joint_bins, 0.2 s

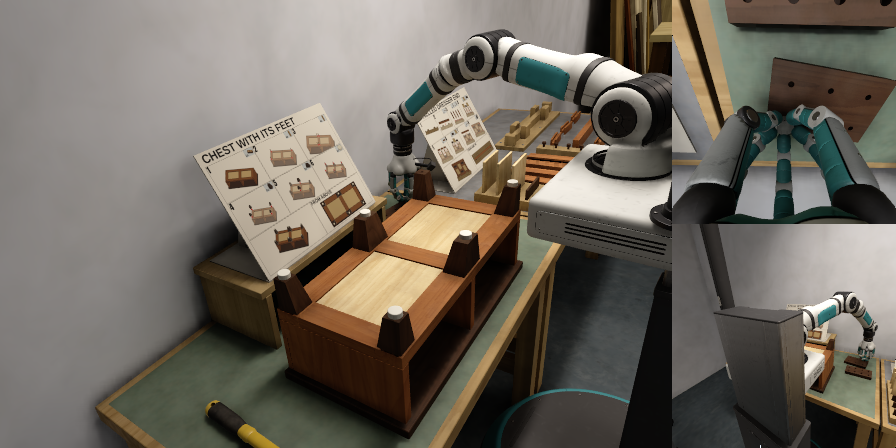R joints 17 71 56 0 52 -59, 722 -208 788, 0 0 -100, 74 67 0, 19, tips 0 -17 147, 17 -6 147, 11 14 147, -10 14 147, -16 -5 146. Torso joints 714. Base. Camera -118 988 1457, 62 -64 -46, -75 -65 -11

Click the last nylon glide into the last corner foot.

128 125 130 128 129 128 6 128 128 128 128 128 128 128 128 128 128 128 128 128 128 128 128 128 128 128
